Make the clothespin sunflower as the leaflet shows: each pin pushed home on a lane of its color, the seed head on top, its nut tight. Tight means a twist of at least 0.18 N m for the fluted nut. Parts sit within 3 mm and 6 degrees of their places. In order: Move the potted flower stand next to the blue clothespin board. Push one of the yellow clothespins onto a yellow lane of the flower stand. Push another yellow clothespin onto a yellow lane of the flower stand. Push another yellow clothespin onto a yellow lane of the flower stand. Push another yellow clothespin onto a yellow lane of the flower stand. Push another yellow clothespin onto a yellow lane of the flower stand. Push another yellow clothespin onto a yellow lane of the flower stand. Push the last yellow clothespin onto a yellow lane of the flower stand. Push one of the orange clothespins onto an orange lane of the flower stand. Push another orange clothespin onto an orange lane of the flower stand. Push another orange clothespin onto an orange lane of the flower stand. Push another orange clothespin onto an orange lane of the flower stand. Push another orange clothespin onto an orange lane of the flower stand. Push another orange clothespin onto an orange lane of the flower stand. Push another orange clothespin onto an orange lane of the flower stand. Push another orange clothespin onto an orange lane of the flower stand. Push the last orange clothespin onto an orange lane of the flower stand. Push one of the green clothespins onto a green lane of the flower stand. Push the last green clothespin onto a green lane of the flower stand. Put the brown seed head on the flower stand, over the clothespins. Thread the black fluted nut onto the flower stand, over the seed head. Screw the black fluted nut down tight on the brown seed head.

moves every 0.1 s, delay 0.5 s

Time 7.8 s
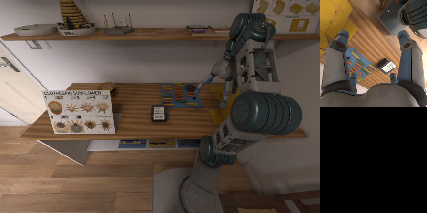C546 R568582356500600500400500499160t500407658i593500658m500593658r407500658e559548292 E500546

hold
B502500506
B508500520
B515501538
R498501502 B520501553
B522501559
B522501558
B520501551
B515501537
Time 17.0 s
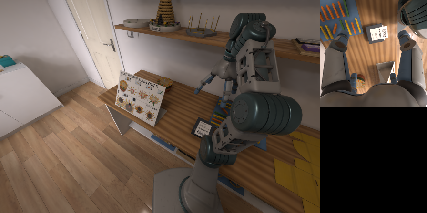C546 R568582356500600500400500499160t500407658i593500658m500593658r407500658e559549292 E500546

B504500499
hold
hold
hold
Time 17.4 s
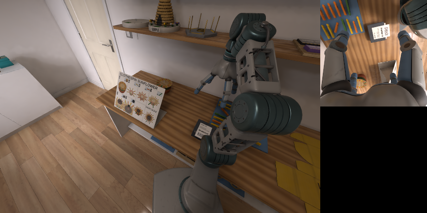C546 R568582356500600500400500499160t500407658i593500658m500593658r407500658e559549292 E500546

hold
hold
hold
hold
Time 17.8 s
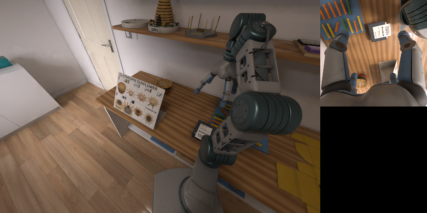C546 R568582356500600500400500499160t500407658i593500658m500593658r407500658e559549292 E500546

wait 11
B500500505
B500500515
B500500530
R499500500 B500500543
B500500554
R499500500 B500500562
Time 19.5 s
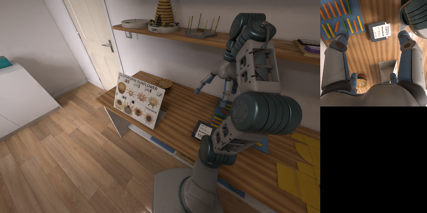C546 R568582356500600500400500499160t500407658i593500658m500593658r407500658e559548292 E500546

B500500568
R499500500 B500500572
B500500573
B500500572
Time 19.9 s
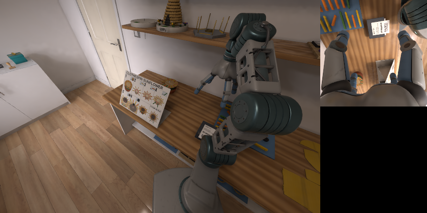C546 R568582356500600500400500499160t500407658i593500658m500593658r407500658e559549292 E500546

B500500567
B500500561
B500500551
B500500540
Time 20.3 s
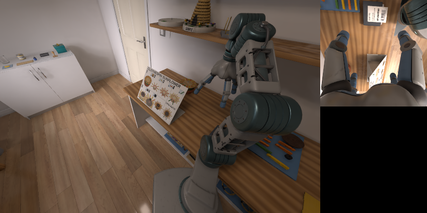C546 R567582356500600500400500499160t500407658i593500658m500593658r407500658e559549292 E500546

R501500500 B500500527
B500500514
R502500500 B503500505
B512500507
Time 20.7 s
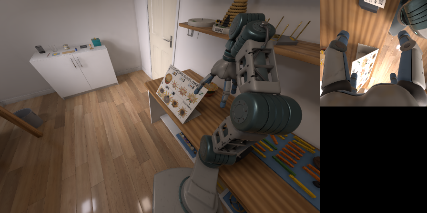C546 R567582356500600500400500499160t500407658i593500658m500593658r407500658e559548292 E500546

R500500501 B523500516
B534501525
B543501533
B551502537
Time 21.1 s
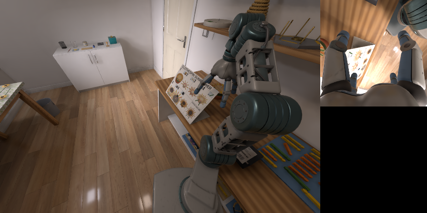C546 R568582356500600500400500499160t500407658i593500658m500593658r407500658e559548292 E500546

B558502542
R499500501 B563503545
B564503546
B564503546
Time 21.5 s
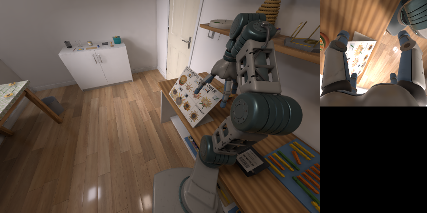C546 R568582356500600500400500499160t500407658i593500658m500593658r407500658e559549292 E500546

B562503543
B558502541
B551502536
R500500499 B543501531
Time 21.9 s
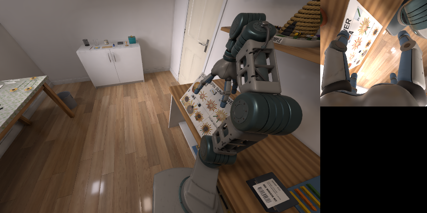C546 R568582356500600500400500499160t500407658i593500658m500593658r407500658e559549292 E500546

B534501524
B524501516
R501499498 B512500508
R501499498
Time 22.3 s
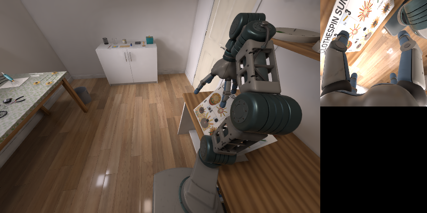C546 R568582356500600500400500499160t500407658i593500658m500593658r407500658e559548292 E500546

hold
hold
hold
hold
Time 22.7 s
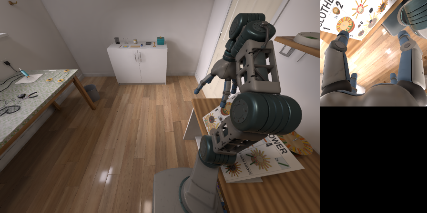C546 R568582356500600500400500499160t500407658i593500658m500593658r407500658e559548292 E500546

B500500500
E492500
E471499
E442498
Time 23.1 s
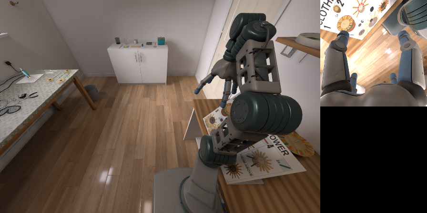C546 R568582356500600500400500499160t500407658i593500658m500593658r407500658e559548292 E500546

E410497
E382497
E361496
E350496
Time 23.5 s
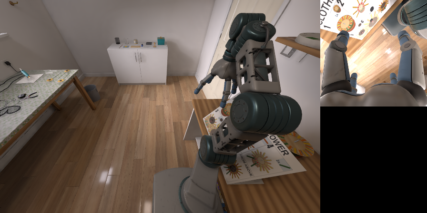C546 R567582357500600500400500499160t500407658i593500658m500593658r407500658e558548293 E499546

E349496
E358496
E377497
E404497
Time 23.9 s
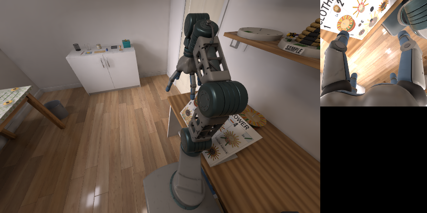C545 R521582372500600500406500466160t500407658i593500658m500593658r407500658e534549309 E480546

E438498
hold
hold
hold
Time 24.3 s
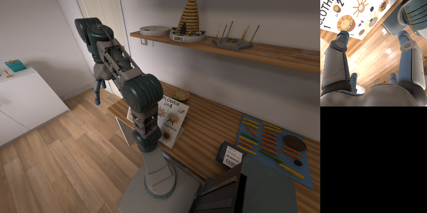C544 R430582356500600500447500415160t500407658i593500658m500593658r407500658e479549314 E442545

hold
hold
hold
R501500502
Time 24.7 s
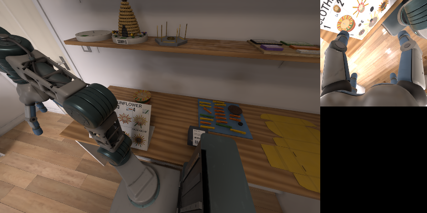C544 R392583326500600500478500403160t500407658i593500658m500593658r407500658e452549303 E423544

R507500510
R514500521500502500500
R523500536500506500500
R530500547500510500500
R534501553500515500500
R535501555500520500500
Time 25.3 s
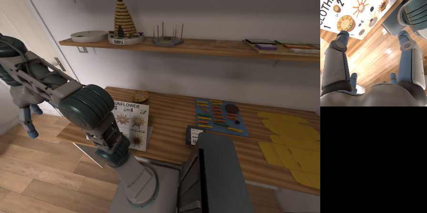C544 R391583325500600500479500402160t500407658i593500658m500593658r407500658e451549302 E422544

R535500555501524500500
R536501556501528499500
R536501556501530499500
R535502556501531500500
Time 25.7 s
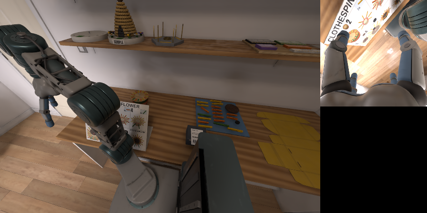C544 R400583339500600500471500404160t500407658i593500658m500593658r407500658e455549306 E422544

R536502555501531500500
R536505555501530499500
R535512554501528499500
R533521550501526499500
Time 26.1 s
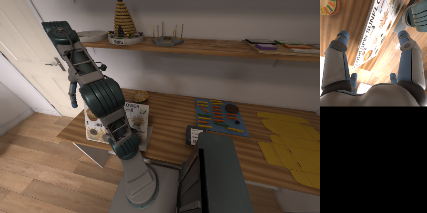C544 R415583363500600499440499420160t500407658i593500658m500593658r407500658e457549313 E422544

R527536539501523500500
R520550527501519500500
R513559515501513499500
R507563508501508500500
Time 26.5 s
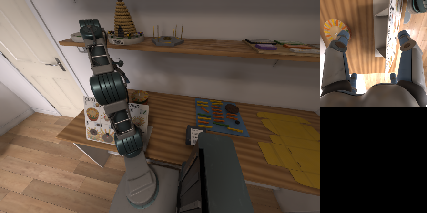C544 R431584386500600499411499454160t500407658i593500658m500593658r407500658e457551328 E422544

R504564506501504500500
R504559508
R505544517
R507527528
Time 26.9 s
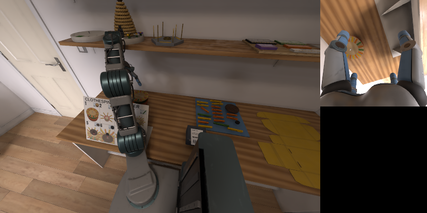C544 R443599404500600499401500487160t500407658i593500658m500593658r407500658e459553337 E422544

R509513539
R510506544
R508502537
R505501526
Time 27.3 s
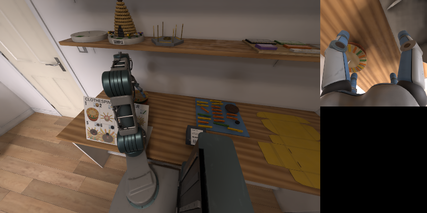C544 R446626408500600499400500494160t500407658i593500658m500593658r407500658e460553338 E422544

R502500513
hold
hold
hold
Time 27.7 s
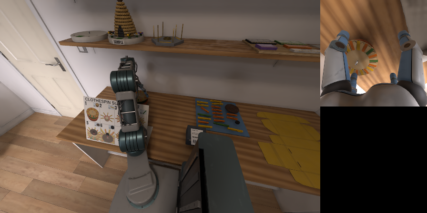C544 R450633423500600499400500494160t500407658i593500658m500593658r407500658e461560352 E422544

R501500507
R502502513
R503505516
R503507515
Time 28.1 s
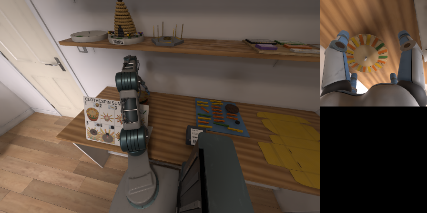C544 R452634430500600499400500494160t500407658i593500658m500593658r407500658e462565359 E422544

R502511511
R501516507
R500517504
R500516501
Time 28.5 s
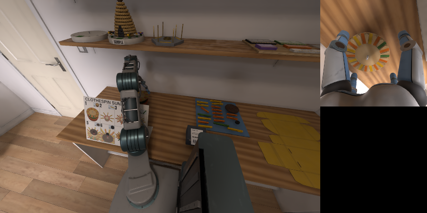C544 R452634433500600500400500494160t500407658i593500658m500593658r407500658e462567361 E422544

R500514499
R500510499
R500505500
hold
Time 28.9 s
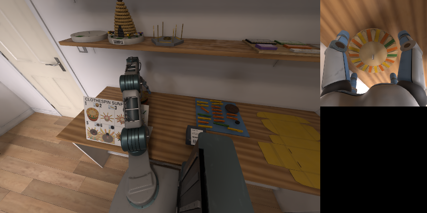C544 R453639437500600499400500494160t500407658i593500658m500593658r407500658e462572366 E422544

hold
hold
Rt500505500i495500500m500495500r505500500
hold
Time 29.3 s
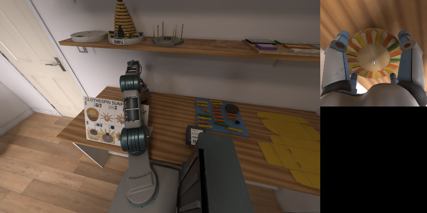C544 R453645438500600500400500494160t500407658i593500658m500593658r407500658e462572367 E422544

Rt500505500
Rt500499500i501500500m500496500r504500500
Rt500499500m500496500r504500500
Rm500501500r505500500
Rt500506501i492500502m500494502r506500502
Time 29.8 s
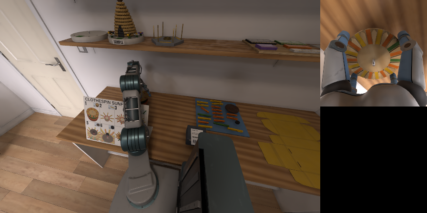C544 R453645438500600500400500494160t500409658i591500658m500591658r409500658e462573367 E422544

Rt500515504i477500505m500480505r519500505
Rt500523505i464500506m500465505r533500505
Rt500524504i463500505m500463504r538500504
Rt500523504
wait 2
R503495498
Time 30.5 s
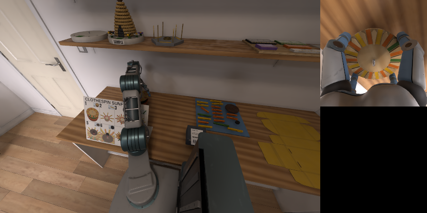C544 R453645438500600500400500494155t500412658i589500658m500587658r414500658e462573367 E422544

R508489494
R521484486
R534480479
R543483473
R547489470m499464504
R547494469m499464504
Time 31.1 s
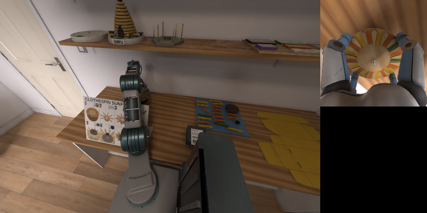C544 R454645437500600499400500494153t500414658i588500658m500586658r415500658e463572366 E422544

R548496469m499464504
R547496469i464501505m498464504
R548496469i464501505m498464504r536501504
R548495469i463501505m498464504r536501504
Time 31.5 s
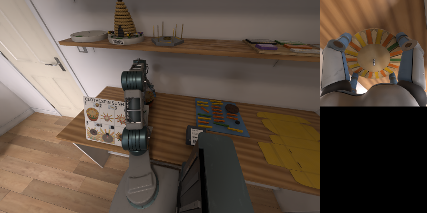C544 R469639428500600500400500494153t500414658i588500658m500586658r415500658e469563358 E422544

R548496469i463501505m498464504r536501504
R547496469i463501505m498464504r536501504
R547496469i463501504m498464503r536501503
R547498470i463501504m498464503r536501503
